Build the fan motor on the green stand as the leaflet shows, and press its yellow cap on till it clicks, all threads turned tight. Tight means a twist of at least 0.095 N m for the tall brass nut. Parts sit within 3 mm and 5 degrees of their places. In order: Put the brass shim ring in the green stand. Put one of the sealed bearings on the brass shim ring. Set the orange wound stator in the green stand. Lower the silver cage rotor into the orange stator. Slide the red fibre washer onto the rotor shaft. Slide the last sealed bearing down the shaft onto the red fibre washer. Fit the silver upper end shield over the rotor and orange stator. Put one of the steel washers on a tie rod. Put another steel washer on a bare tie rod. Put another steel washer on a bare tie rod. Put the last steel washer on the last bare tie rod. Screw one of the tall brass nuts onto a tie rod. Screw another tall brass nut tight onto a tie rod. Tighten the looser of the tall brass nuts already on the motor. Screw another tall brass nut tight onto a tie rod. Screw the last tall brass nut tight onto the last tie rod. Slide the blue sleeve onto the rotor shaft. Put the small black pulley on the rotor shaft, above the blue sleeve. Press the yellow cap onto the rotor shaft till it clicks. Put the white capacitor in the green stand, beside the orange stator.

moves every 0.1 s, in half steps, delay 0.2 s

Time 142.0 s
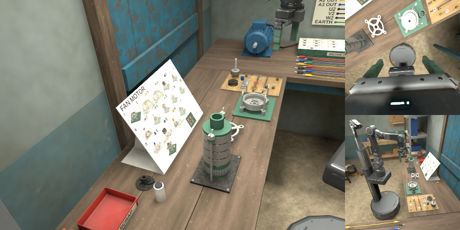C534 R593593484500600500572500569110e648513413

hold
R501504506
R501512521500498500500
R502526541500496500500
R503538564500494500500
R503546581500492500500
R504552589500488500500
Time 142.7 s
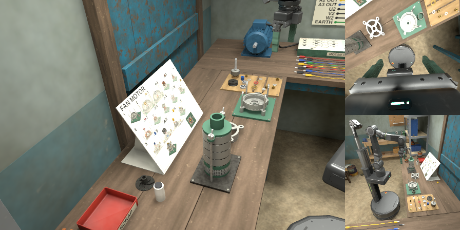C534 R593597490500600500571500571110e645513416

R505556591500486500500
R506556593503486501500
R506554593503484501500
R505554591502484499500
R503554592500484500500
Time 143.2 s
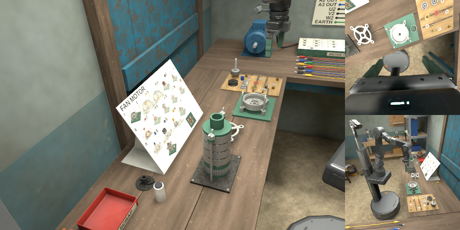C534 R594612514500600500562500579110e632518435

R503554592501484502500
R505554591503486501500
R507554590502486499500
R505552587502486499500
R504550585503488501500
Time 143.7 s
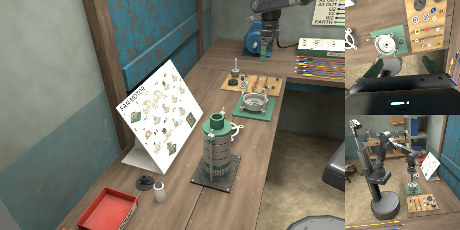C534 R595627540500600499550500587110e623528458

R504544575501490502500
R504536563500494500500
R503526546502496499500
R502516529
R501508513501498502500
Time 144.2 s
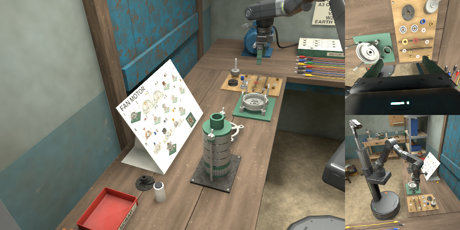C534 R596639560500600499542501591110e619543477

R499502503
hold
hold
hold
hold
hold
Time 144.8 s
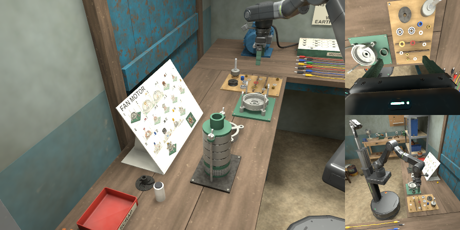C534 R596641563500600500541500591110e618547481

R500496496
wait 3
R499512498
R496530498502500499460
R494558499502500499460
R493578500500500500460
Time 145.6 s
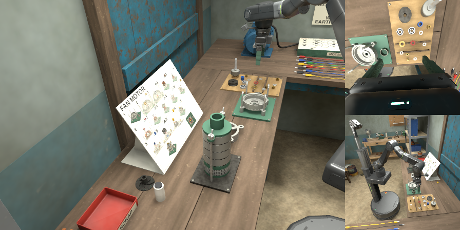C534 R596642563500600500541500591110e618547481

R491590501
R491590501500500500460
R493578500500500500470
R496562500
R496544500
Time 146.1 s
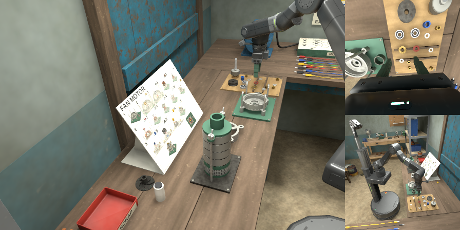C534 R594662564500600499541500591053e614556487

R496528498
R499512498
hold
hold
hold
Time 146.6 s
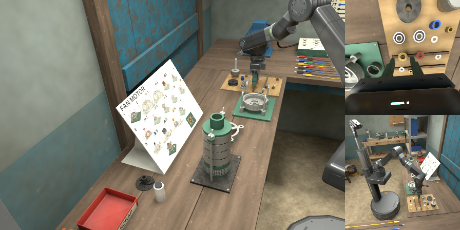C534 R593674564500600499541500591042e611562491

R499512498
R499524498
R499528498
R501522497
R501510497
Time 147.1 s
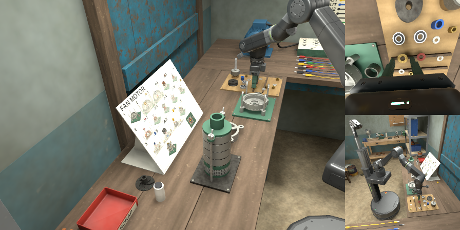C534 R593677564500600499541501591042e611563492

R501502497
R501500497500500500496
hold
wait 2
R499500498500500500496
hold
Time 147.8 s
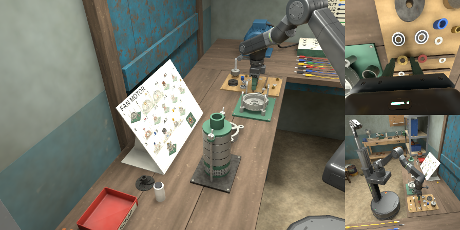C534 R593679564500600500541500591038e610565492

R499500498500500500496
hold
R501500497501500502496
hold
R501500497500500500500
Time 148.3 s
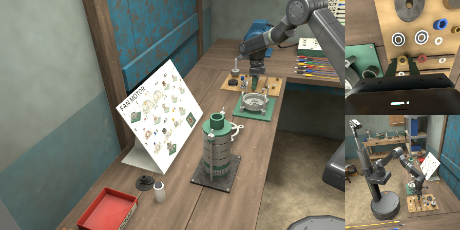C534 R593679564500600500541500591031e610565493

hold
hold
R501484497
R499470494
R496458479
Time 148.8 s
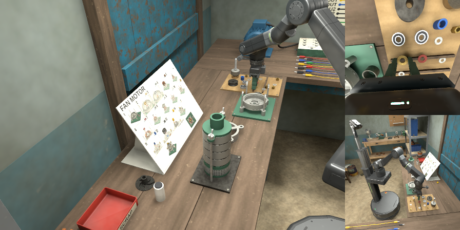C534 R593680564500600500541500591031e610565492

R490454457
R483456431
R478460408
R475466395
R474472394
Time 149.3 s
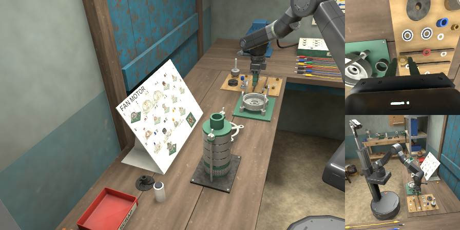C534 R591671558500600500541500591031e611555485

R474480394
R475484400
R478492412
R484502430
R490516454
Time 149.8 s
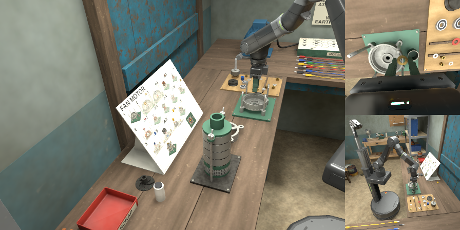C534 R584664531500600500541500591031e609540467

R496526474
R498530489
R500526496
R501514497
hold
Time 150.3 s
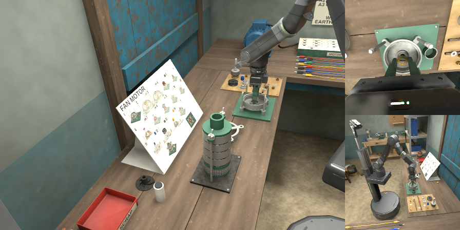C534 R581668517500600500541500591031e606539463

R502498499
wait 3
R502500499
R503500501
hold
hold
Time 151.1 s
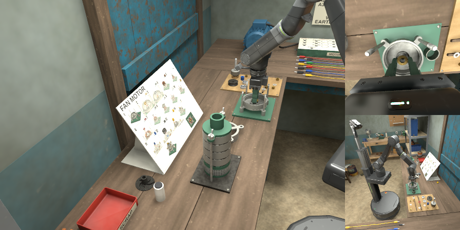C534 R581670517500600500541500591031e605540464

hold
R500504500
R498510501
R500510500
R499506498
R501504497
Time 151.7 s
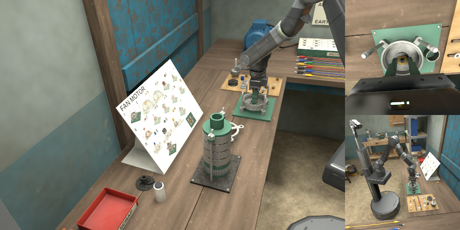C534 R581672518500600500541500591031e605541465

hold
hold
R502500499500500500510
R502500499500500500509
hold
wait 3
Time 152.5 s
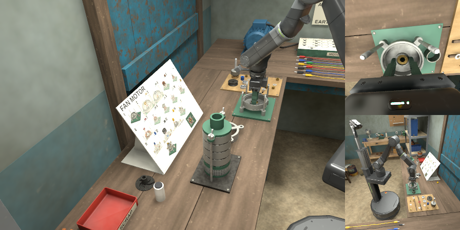C534 R581672518500600500541500591041e604541465

R501492497
R501480497
R500456500
R500432504
R502424511500500500504
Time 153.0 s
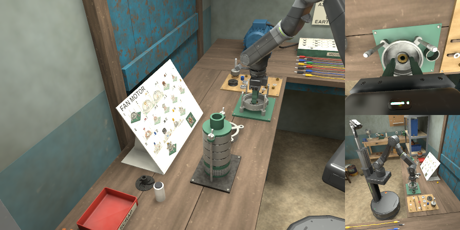C534 R581670518500600500541500591040e605540464

R500428523
R499440540
R500456557
R498474572
R497490586
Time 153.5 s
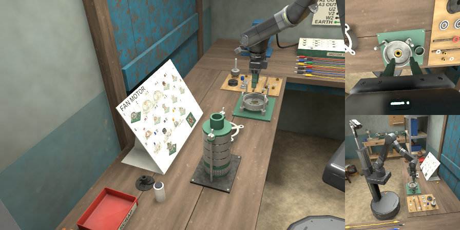C534 R581652525500600500540500591044e611534460

R498506595
R498518598
R498528598
R498536595
R498546584
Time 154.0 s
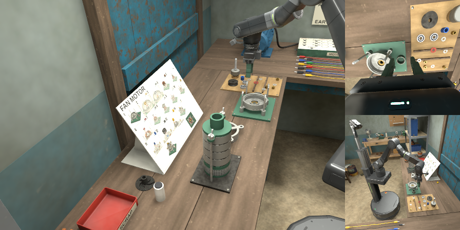C534 R580652547500600499541500591044e609545473

R497556568
R498560546
R500560526
R500548512
R499534503
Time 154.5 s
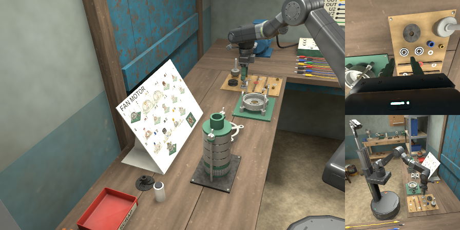C534 R579667568500600499540501591044e606564489

R499520498
hold
hold
hold
hold
